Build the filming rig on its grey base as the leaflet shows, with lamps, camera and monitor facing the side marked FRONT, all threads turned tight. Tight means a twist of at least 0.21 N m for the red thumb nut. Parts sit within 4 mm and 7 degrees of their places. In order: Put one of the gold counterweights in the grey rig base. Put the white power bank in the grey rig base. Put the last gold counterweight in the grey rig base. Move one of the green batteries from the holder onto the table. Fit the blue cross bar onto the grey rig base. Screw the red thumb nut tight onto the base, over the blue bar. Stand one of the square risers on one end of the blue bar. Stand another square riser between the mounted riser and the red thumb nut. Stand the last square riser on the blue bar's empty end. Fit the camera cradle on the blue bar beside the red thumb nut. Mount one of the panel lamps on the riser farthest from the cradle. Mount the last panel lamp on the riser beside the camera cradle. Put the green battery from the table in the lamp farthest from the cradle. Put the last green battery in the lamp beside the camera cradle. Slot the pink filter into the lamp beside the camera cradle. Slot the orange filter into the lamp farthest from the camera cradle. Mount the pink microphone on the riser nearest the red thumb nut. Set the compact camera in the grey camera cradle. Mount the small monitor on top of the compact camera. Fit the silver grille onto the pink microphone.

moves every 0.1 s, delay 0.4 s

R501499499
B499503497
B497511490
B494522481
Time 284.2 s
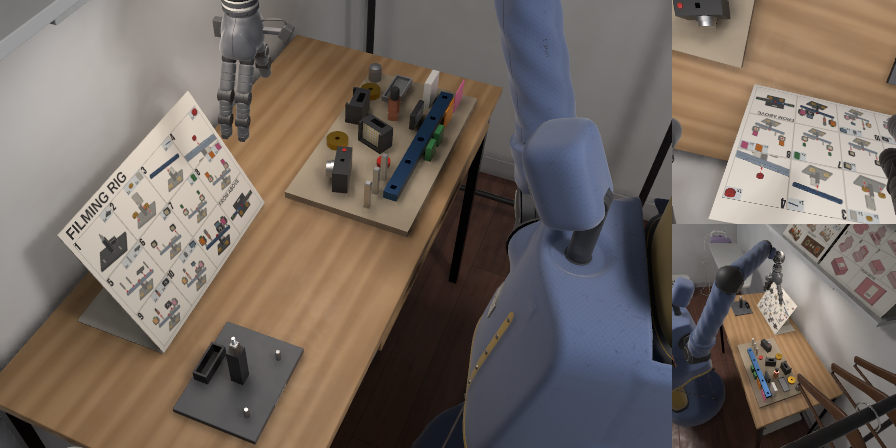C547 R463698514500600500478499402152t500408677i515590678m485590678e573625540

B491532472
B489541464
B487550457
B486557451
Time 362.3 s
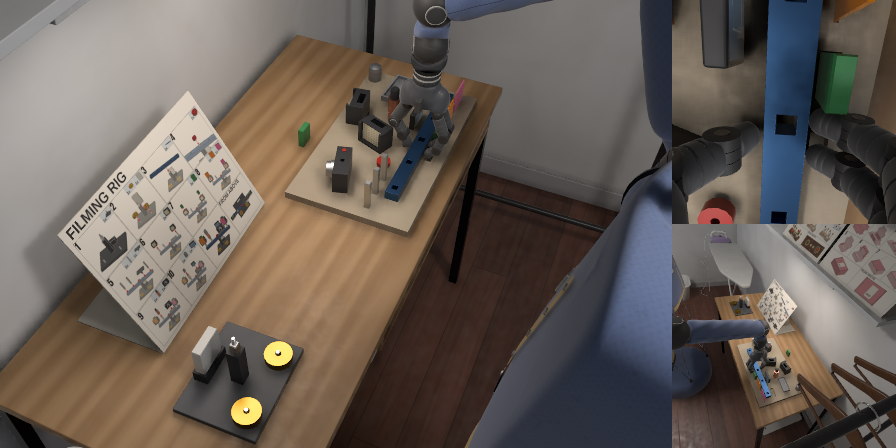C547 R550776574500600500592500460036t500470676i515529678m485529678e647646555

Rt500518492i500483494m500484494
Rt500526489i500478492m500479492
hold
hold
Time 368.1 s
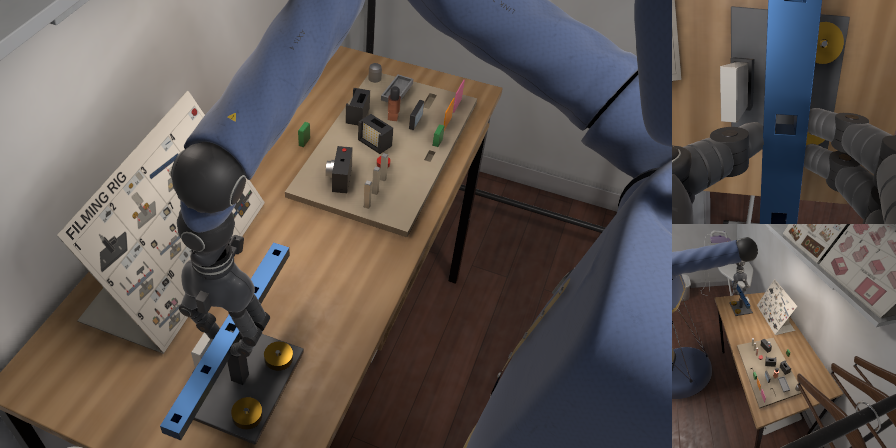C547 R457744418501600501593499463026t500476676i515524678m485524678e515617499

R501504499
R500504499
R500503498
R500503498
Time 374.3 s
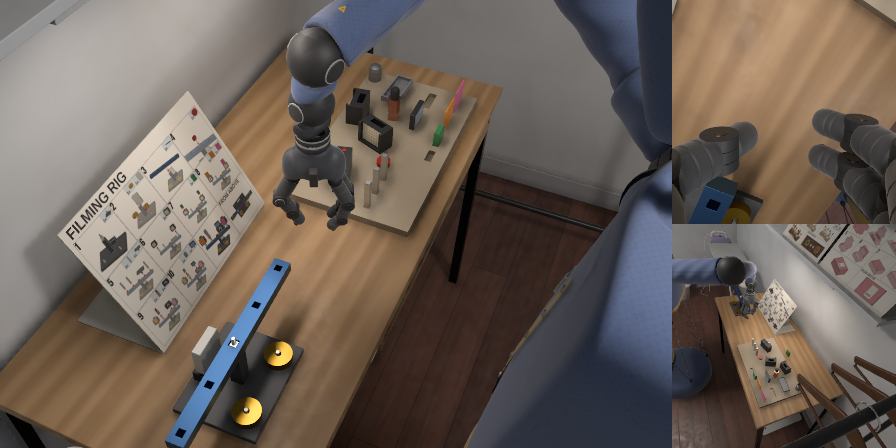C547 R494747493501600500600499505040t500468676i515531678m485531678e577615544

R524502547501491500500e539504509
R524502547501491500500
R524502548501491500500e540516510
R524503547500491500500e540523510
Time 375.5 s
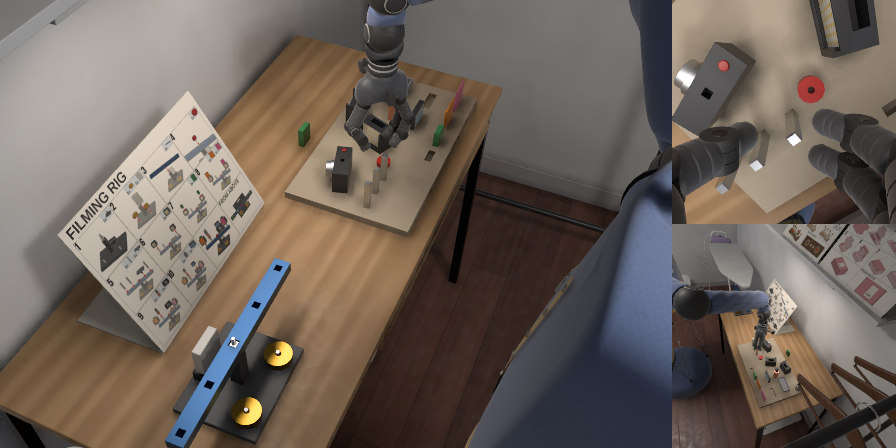C547 R526757556500600499591501542040t500468676i515531678m485531678e625627555

hold
hold
hold
hold
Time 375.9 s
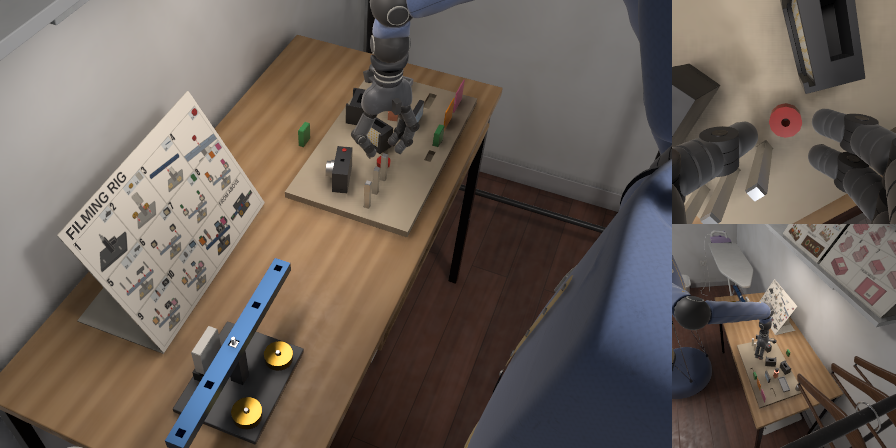C547 R528767560500600499590500543040t500468676i515531678m485531678e627635556

hold
R500498499
R499497499
hold
hold
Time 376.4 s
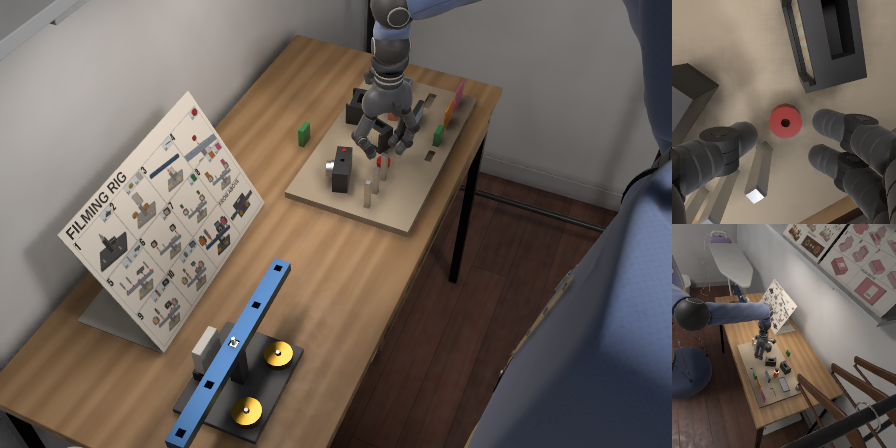C547 R528767560500600500590500543040t500468676i515531678m485531678e627635556

hold
R500503498500497500500
R500508498500495500500
R500513499500494500500
R500517499500495500500e497515502
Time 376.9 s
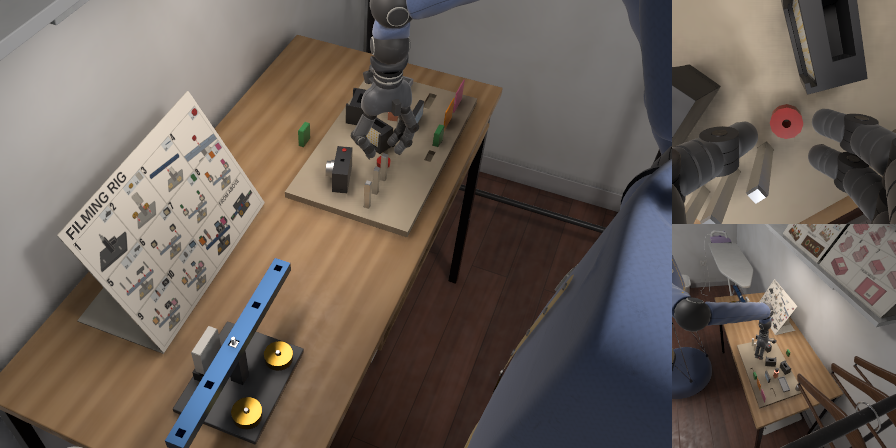C547 R528766560500600500590500543040t500468676i515531678m485531678e627635556

R500515498500497500500e498518502
R500510498e502517502
hold
hold
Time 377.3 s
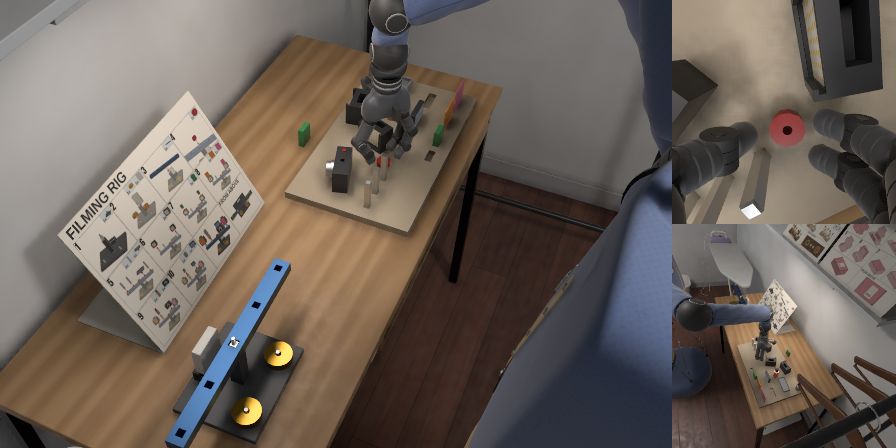C547 R528774560500600499586500551040t500468676i515531678m485531678e625638557

hold
R501499499t500503500i500496500m500496500
Rt500511500i500488500m500488500
hold
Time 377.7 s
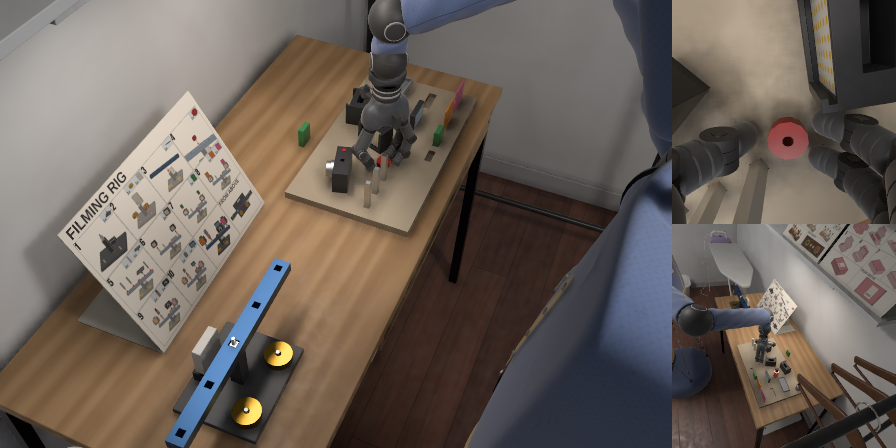C547 R527776560500600499586500551040t500468676i515531678m485531678e625642557

Rt500504500i500498500m500498500
Rt500504499i500497499m500497499
Rt500510496i500492497m500491497
Rt500517493i500486495m500485495
Rt500516493i500487495
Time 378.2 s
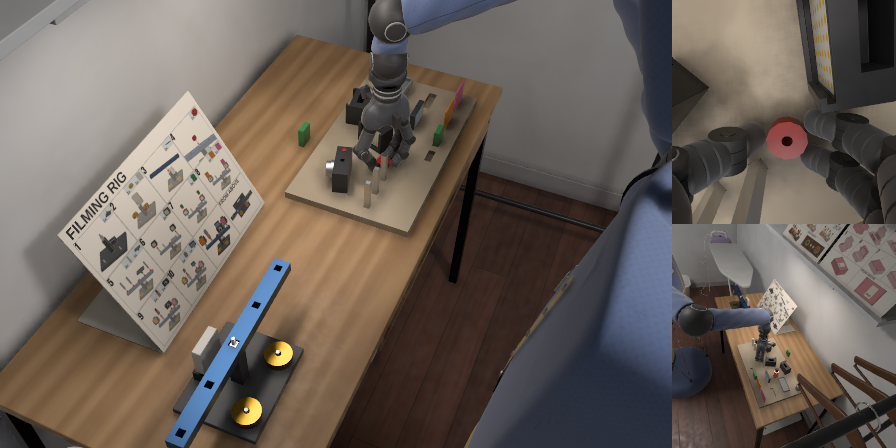C547 R528776560500600499586500551023t500477676i515522678m485522678e626642557

Rt500517494i500487496m500486495
Rt500516494i500488496
Rm500485495
hold
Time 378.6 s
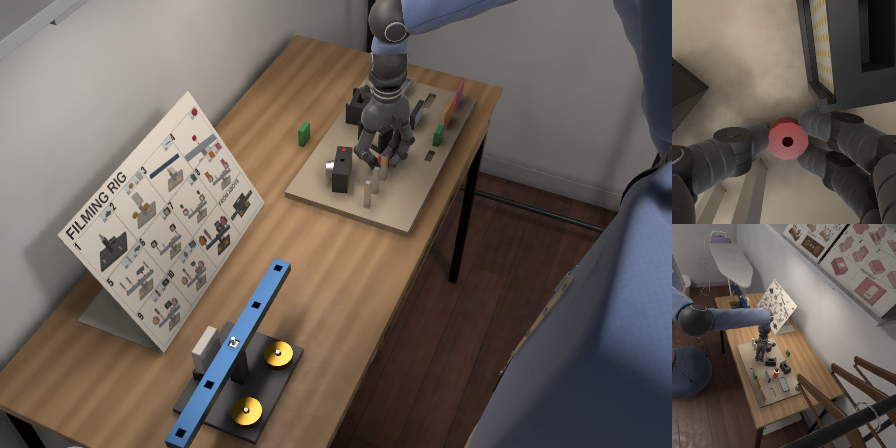C547 R528776560500600499586500551018t500479675i515519677m485521678e626642557

hold
R500490499
R499481498
R499467496501499500500
R498455493500497500500
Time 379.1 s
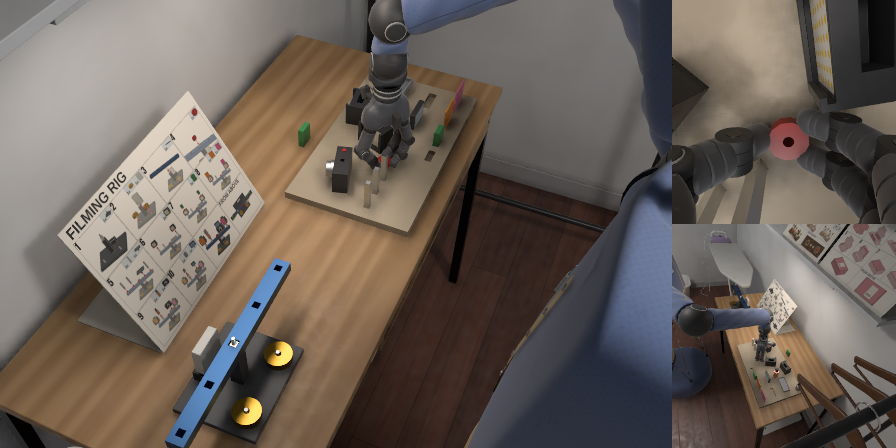C547 R528776560500600499586500551018t500480675i515519677m485521678e626642557

R493451485500495500500e501479497
R487454475500492499500e492478497
R482464464500490499500e482481497
R478476456500488499500e477486498
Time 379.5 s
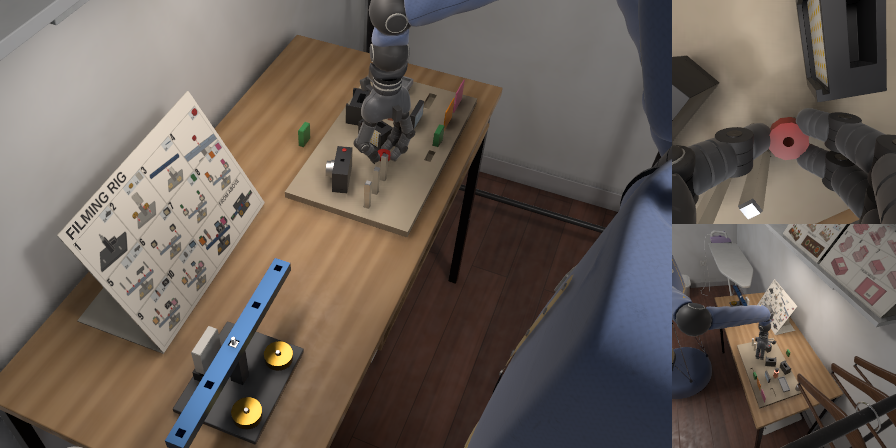C547 R527763559499600500585501553017t500480675i515518677m485521678e629637556

R477486451500486499500e470490498
R476492450499485499500e468493498
R476495450499486500500e465494496
R476496450500486500500i500491497m500484494e463495495
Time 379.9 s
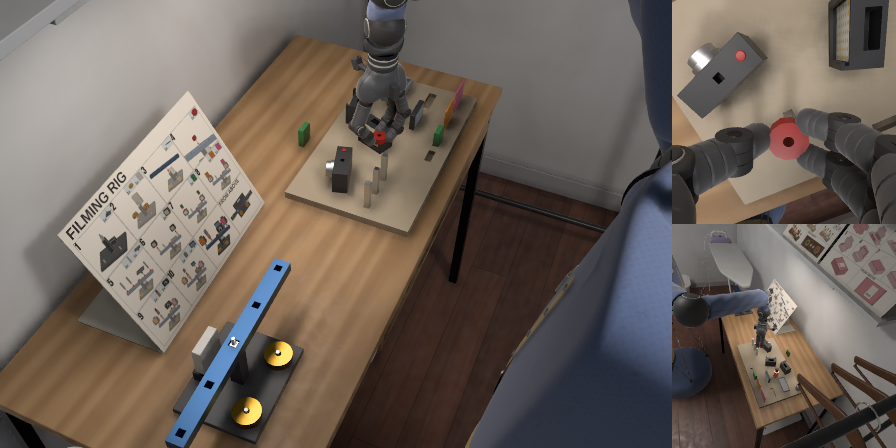C547 R521748547499600500578500563017t500480675i515518677m485521678e622628555

R476496449500485500500e463496495
R476496449499485500500e461496493
R476496450499486500500e460496491
R476497450499486500500e460497490
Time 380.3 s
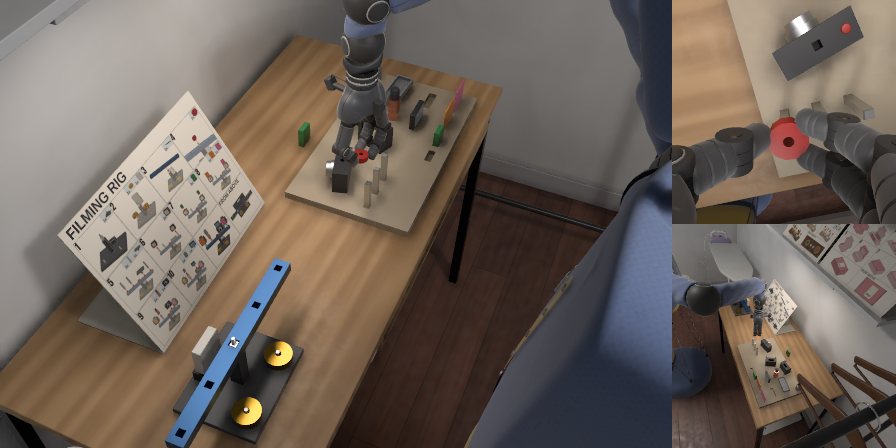C547 R509745523500600501560499580017t500480675i515517677m485521678e606624553

R476496450499486500500e459497488
R476496450500486500500e458495486
R476496450500485500500e457497484
R476496450499485500500e457499482
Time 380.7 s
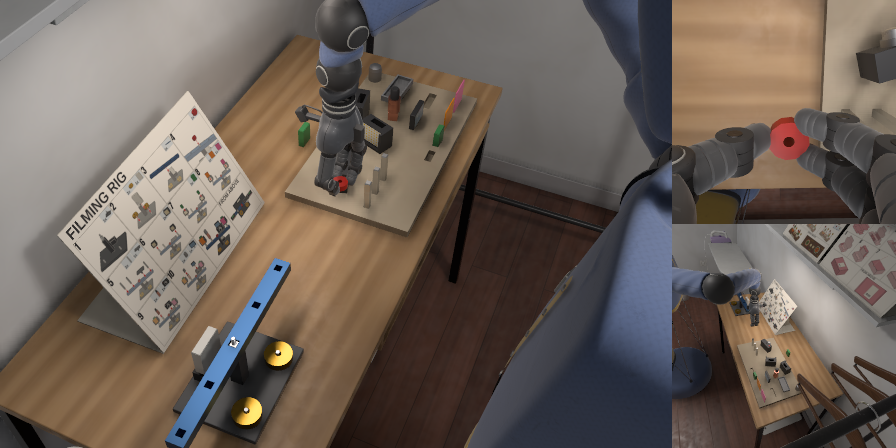C547 R500745504500600501544499590016t500480675i515517676m485521678e587621549

R476496450499486501500e459497480
R476496450500486501500
R476496450500486500500
R476496450499486500500i500494498
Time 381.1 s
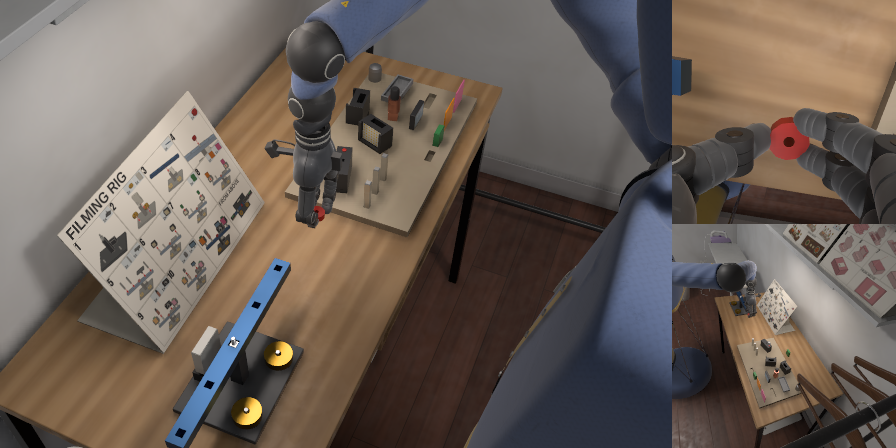C547 R487743479501600500520499598016t500480675i515516676m485521678e567619541

R476496450499486501500
R476497450500487501500e461497470
R476497450500489500500e460497466
R476497450500491500500e463500467
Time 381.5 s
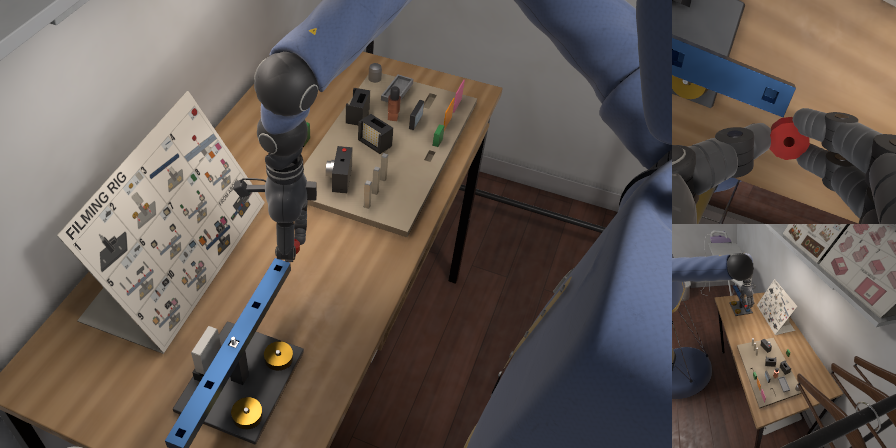C547 R478742460500600501501499600016t500480675i515516676m485521678e547617529

R477499452500494500500e465505468
R479501457500497501500e470505471
R485504469499499501500
R492505481
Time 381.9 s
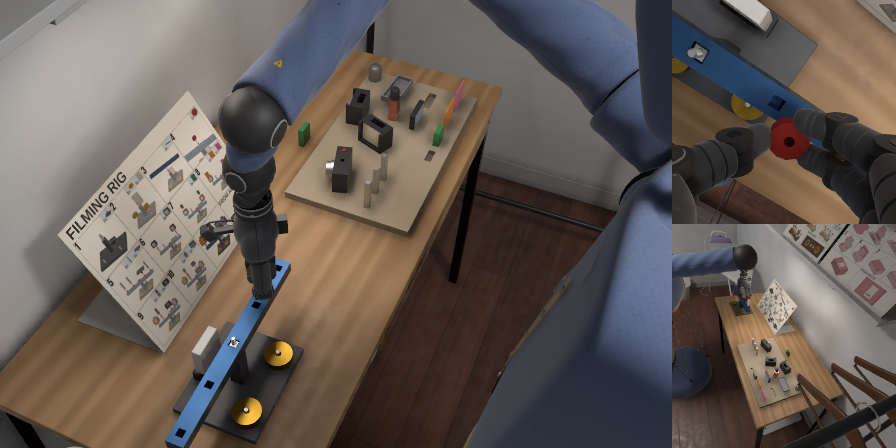C547 R465741436500600501481500598016t500480675i515516676m485521678e529615513

R497503491
hold
Rm500483493
hold
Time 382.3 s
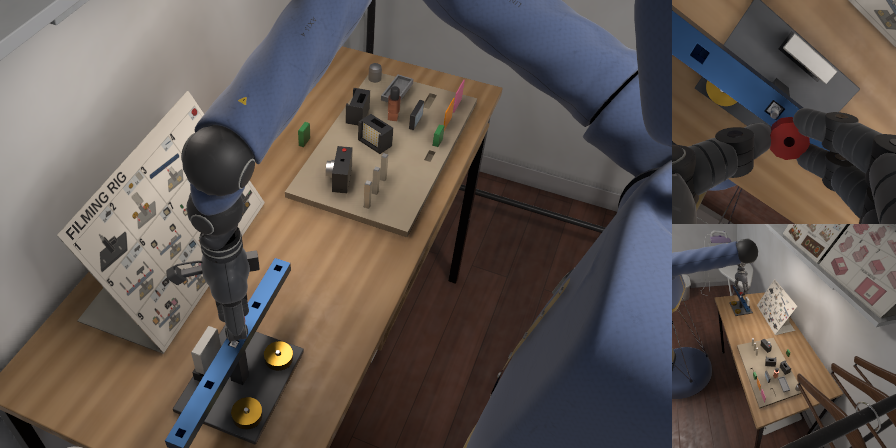C547 R459743423500600500478500598016t500480675i515516676m485521678e518618503

hold
hold
hold
hold
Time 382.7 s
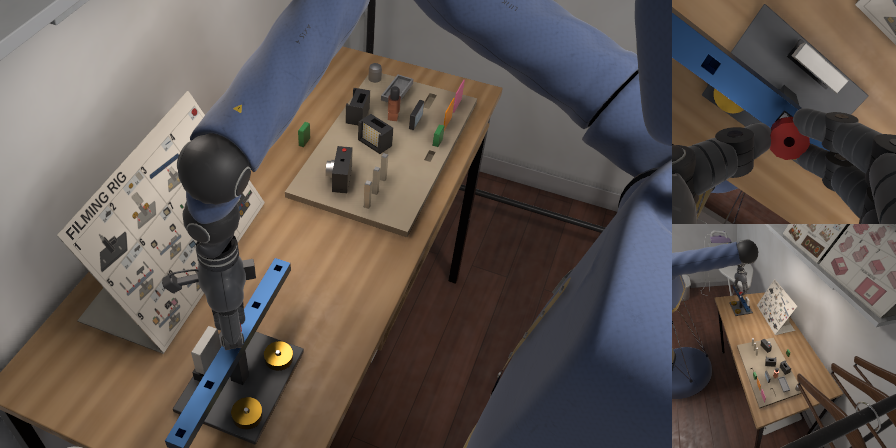C547 R458743421500600500478500598016t500480675i515516676m485521678e518618503

hold
R500500498
R500502497
R500504497
R500504497
R500504498
R500504499
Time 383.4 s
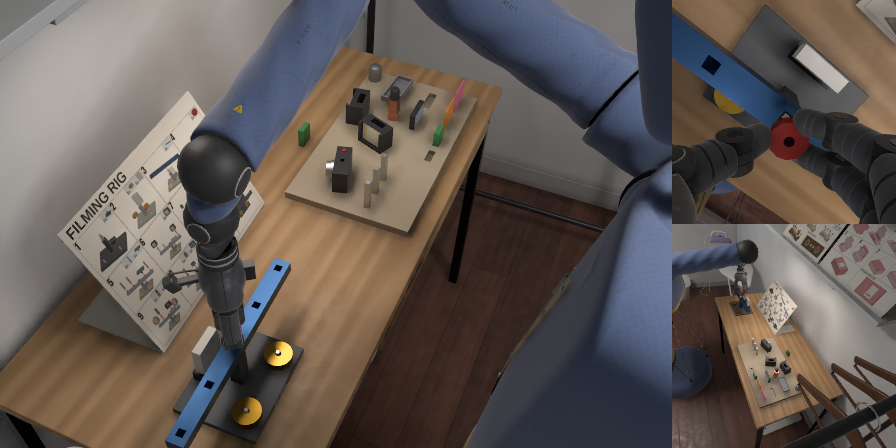C547 R458744421500600500478500598016t500480675i515516676m485521678e518618503

R500504499
R501503498
R501504498
R500504499
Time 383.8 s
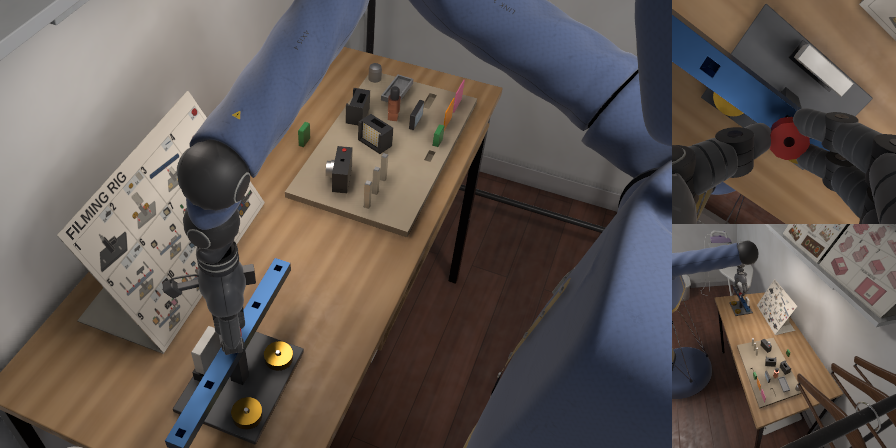C547 R458746421500600500478500598016t500480675i515516676m485521678e517620503

R500504499
R500504498
R500503498
R500499498
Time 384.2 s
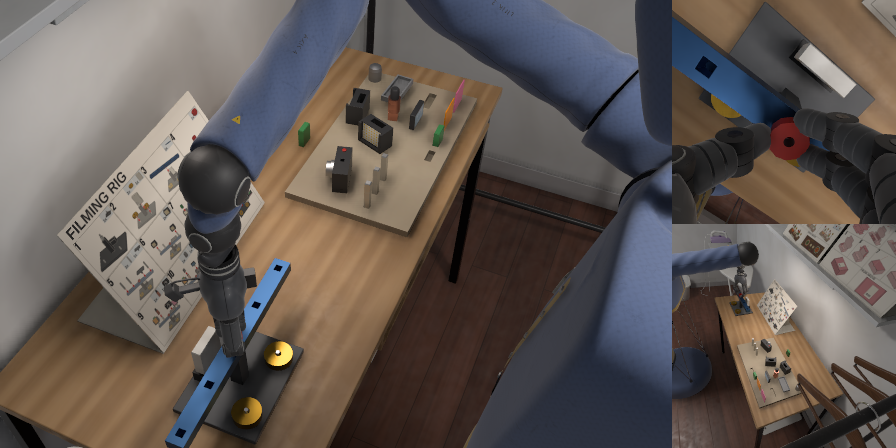C547 R458748421500600500478500598016t500480675i515517677m485521677e517621503

hold
hold
hold
hold
hold
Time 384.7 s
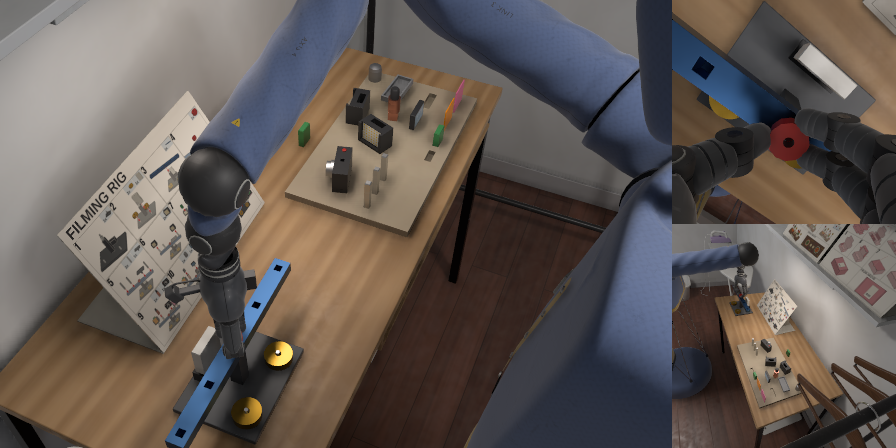C547 R458749421500600500478500598017t500480675i515518677m485521677e516622503

R500499498500520499500
R500499498500541499500
R500499498500548500500
R500499498500549500500
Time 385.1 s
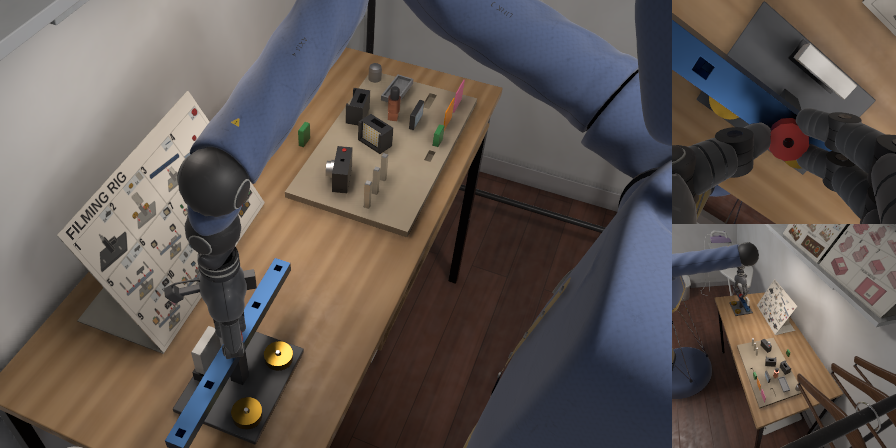C547 R458749421500600500478500598017t500480675i515518677m485521677e516622503

R500499498500549500500
R500499498500549500500e500515504
R500499498500549500500
R500499497500549500500
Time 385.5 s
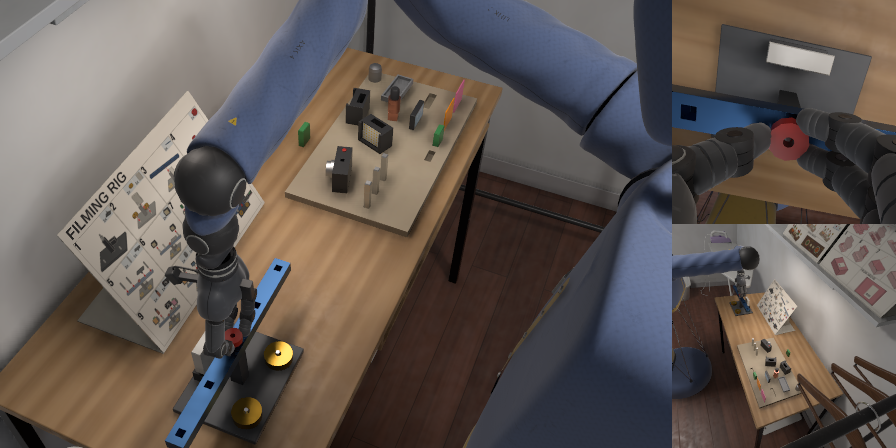C547 R458749421500600500543500590017t500480675i515519677m485521677e516628505

R500499497500548500500
R501499497500546500500e500508502
R501499497500546500500e500492498
R501499497500547500500
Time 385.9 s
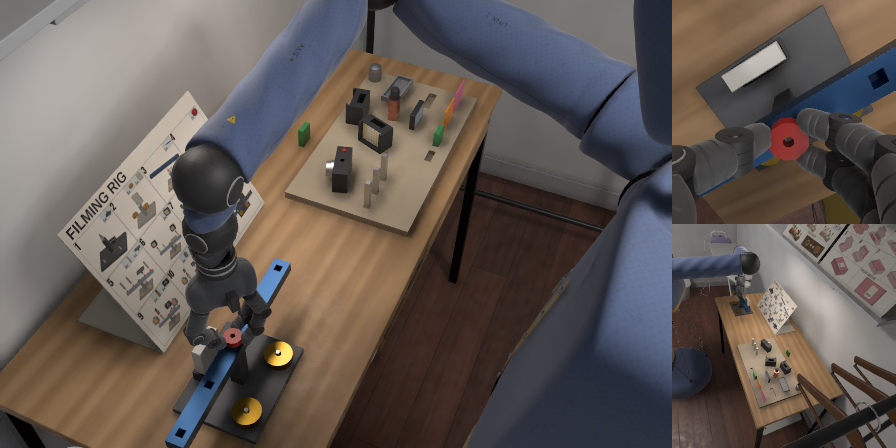C547 R457749422500600500596500529017t500480675i515519677m485521677e516634507

R500499497500547500500e501508503
R500499497500546500500e501506503
R500499496500544501500e500492498
R500499496500545501500e501495500
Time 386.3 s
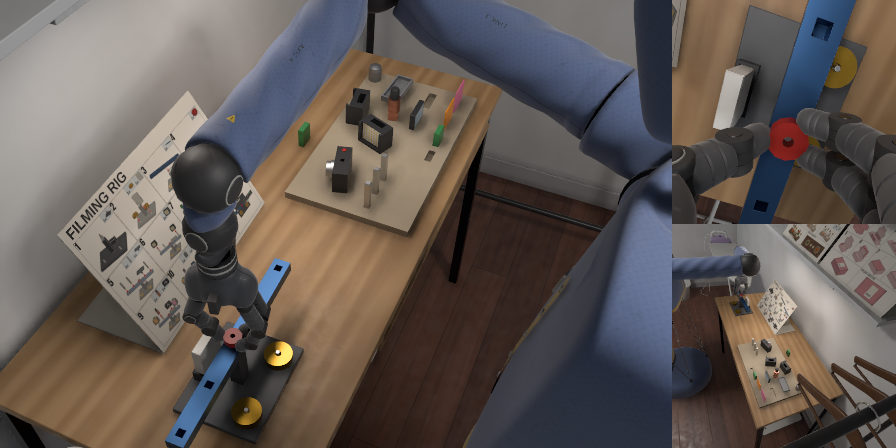C547 R458749422500600500592500460017t500479675i515518677m485520677e517634507

R500499496500547500500e501507503
R499499497500547500500e500513503
R499499497500545500500e500499500
R499499497500544500500e501493500
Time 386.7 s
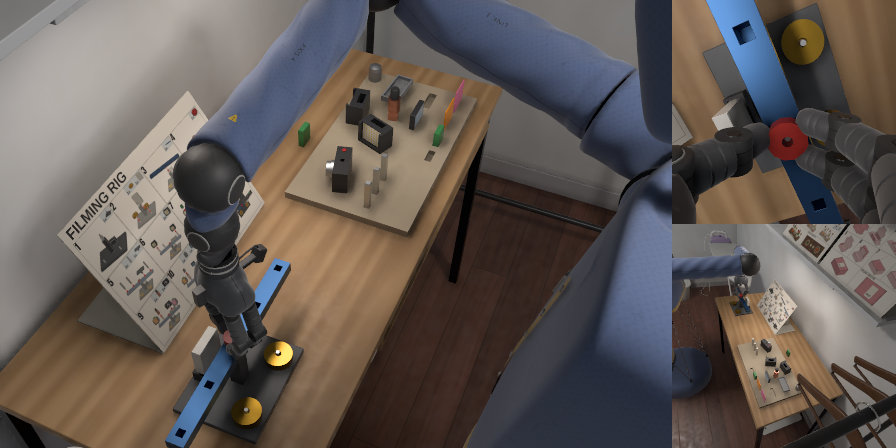C547 R458749423500600500553500415017t500479676i515518677m485520677e517633507

R499499497500546501500
R499498497500547501500e502510505
R499498497500546500500e501497501
R499499497500544500500e500490498
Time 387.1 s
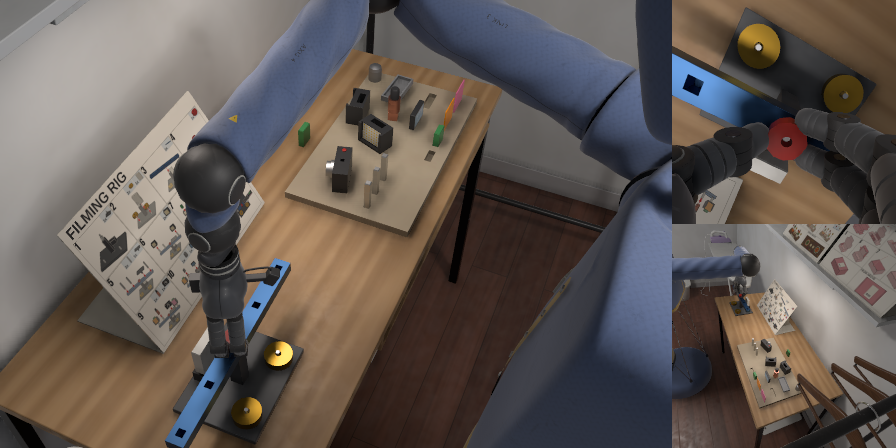C547 R459749422501600500487500401017t500478676i515517677m485519677e517634507

R499498497500545500500
R499498497500548501500e502510505
R499498497500549501500
R499498497500548500500
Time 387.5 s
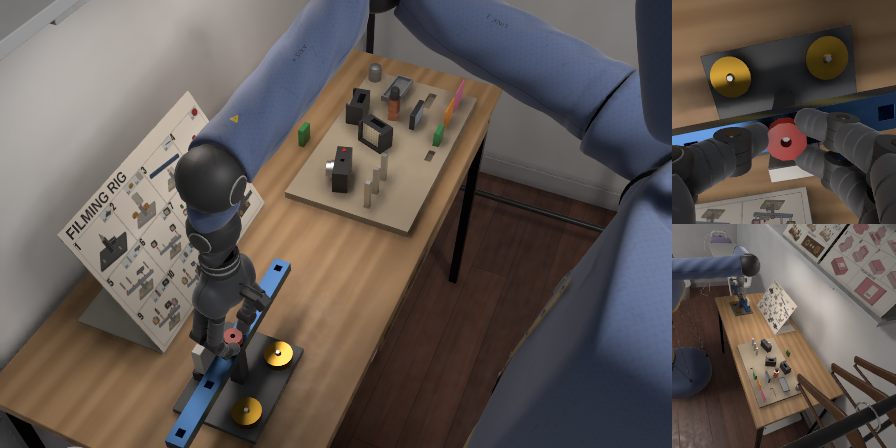C547 R459749422501600500422501438018t500478676i515517677m485519677e517633507

R499499497500536500500
R500498498500517500500
R500498498
hold
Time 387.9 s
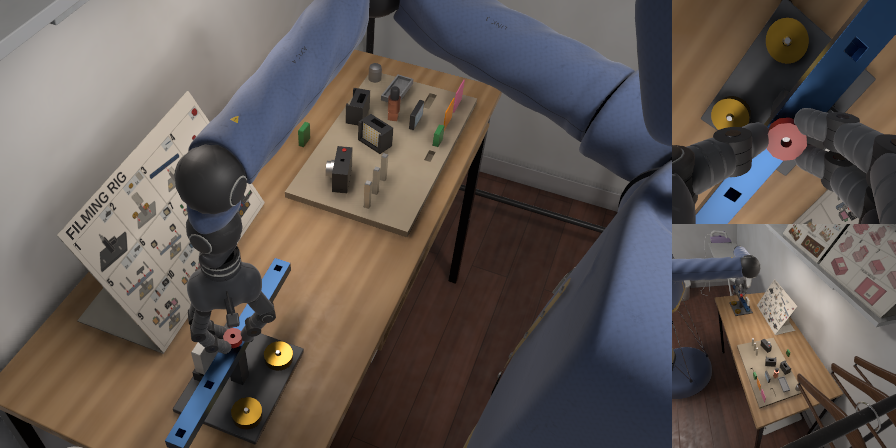C547 R459749422501600500400501504018t500478676i515517677m485520677e517638508

Ri500494498m500486494
Rt500508497i500497499m500493498
Rt500499500i500501500m500500501
Rt500498500i500501500m500501500
Rt500497500i500503500m500502500
Rt500497500i500504500m500504499
hold
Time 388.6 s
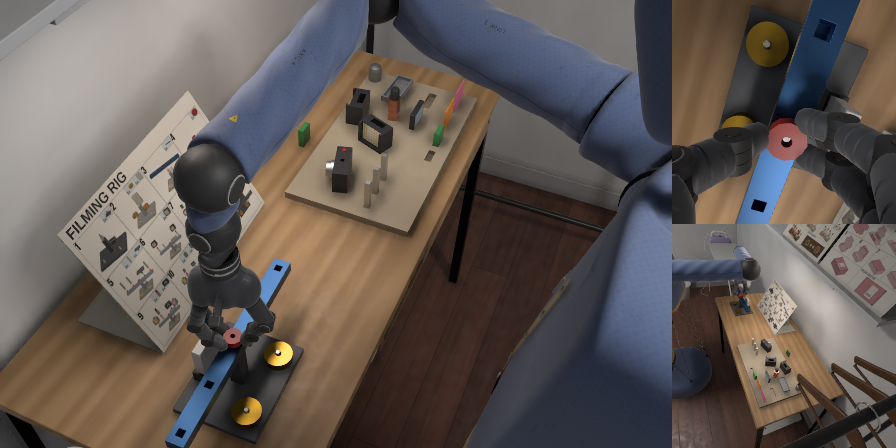C547 R459749421500600500401501512020t500477676i515518677m485521678e517640508

hold
Ri500502500
R500499499500487500500t500499500i500503500e500495499
R500500499500467500500i500504501m500501501
R500499499500456501500m500502501
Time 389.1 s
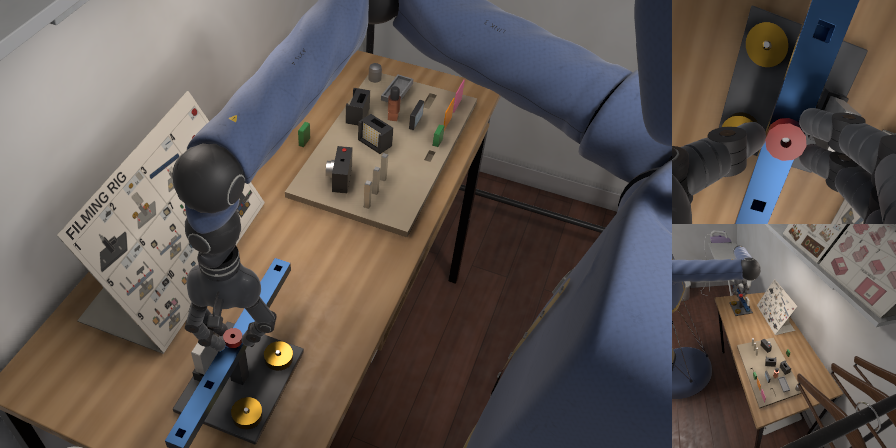C547 R459749421500600500401501512027t500474676i515522677m485525677e517640508

R500499500500453500500t500499501e501487498
R500499500500452500500
R500499500500452500500
R499499500500452500500e500486496
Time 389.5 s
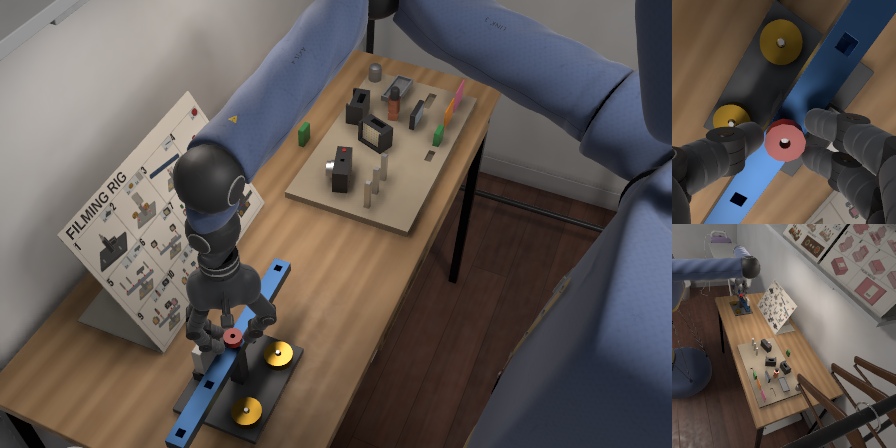C547 R459749421500600500404500470031t500473676i515526678m485526678e517637508

R499499499500452500500
R499498499500452500500
R500499499500452500500e500486495
R499499498500452500500
